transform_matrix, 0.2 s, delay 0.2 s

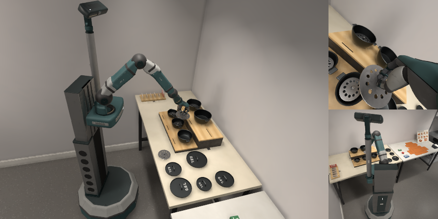R 613 233 197, 0 -1 -100, 93 37 0, 3, tips 15 37 124, 23 54 125, 6 57 125. Base. Camera 538 -1120 1151, -5 82 -57, 99 11 7
matrix: -0.370 0.929 -0.002 0.613 0.929 0.370 -0.006 0.233 -0.005 -0.004 -1.000 0.197; gripper: 0.003; thumb: 0.015 0.037 0.124; index: 0.023 0.054 0.125; middle: 0.006 0.057 0.125
base: 0.000 0.000 0.000

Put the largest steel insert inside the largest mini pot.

matrix: -0.369 0.930 0.006 0.707 0.930 0.369 -0.005 0.266 -0.006 0.004 -1.000 0.229; gripper: 0.000; thumb: 0.016 0.046 0.121; index: 0.022 0.050 0.123; middle: 0.006 0.052 0.123
